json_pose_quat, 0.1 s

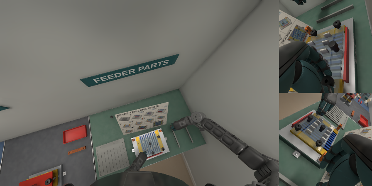R 247 -301 138, 0 0 -100, -38 93 0, 28, tips 15 25 124, 24 68 125, 7 69 125, -10 40 66. L 17 -21 65, 0 1 -100, -73 68 1, 16, tips 15 -32 124, 24 -63 125, 7 -63 125, -10 -43 55. Base. Head 0 69. Camera 216 0 992, 36 0 -93, 0 -100 0
{"right": {"position": [0.247, -0.301, 0.138], "rotation": [0.000, 0.191, -0.982, 0.002], "gripper": 0.028, "thumb": [0.015, 0.025, 0.124], "index": [0.024, 0.068, 0.125], "middle": [0.007, 0.069, 0.125], "ring": [-0.010, 0.040, 0.066]}, "left": {"position": [0.017, -0.021, 0.065], "rotation": [0.001, -0.401, 0.916, 0.004], "gripper": 0.016, "thumb": [0.015, -0.032, 0.124], "index": [0.024, -0.063, 0.125], "middle": [0.007, -0.063, 0.125], "ring": [-0.010, -0.043, 0.055]}, "base": [0.000, 0.000, 0.000], "head": [0.000, 1.200]}

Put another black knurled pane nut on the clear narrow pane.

{"right": {"position": [0.247, -0.302, 0.139], "thumb": [0.015, 0.026, 0.124]}, "left": {"position": [0.017, -0.021, 0.059], "rotation": [0.000, -0.401, 0.916, 0.003], "gripper": 0.001, "thumb": [0.016, -0.045, 0.121], "index": [0.023, -0.056, 0.123], "middle": [0.006, -0.058, 0.123], "ring": [-0.010, -0.044, 0.055]}, "head": [0.002, 1.198]}
